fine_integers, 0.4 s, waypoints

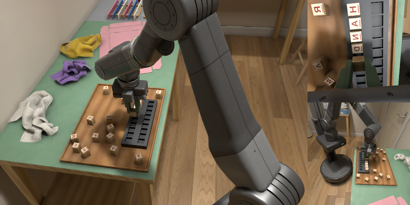R 567 34 876, 0 0 -100, -71 -70 0, 21. Base. Camera -50 338 1552, 61 -39 -69, -58 -82 -5
56739,3417,87560,28989,-12081,2,2073,0,0,0

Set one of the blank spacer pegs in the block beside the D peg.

56790,3458,85024,28997,-12062,-3,0,0,-1,0
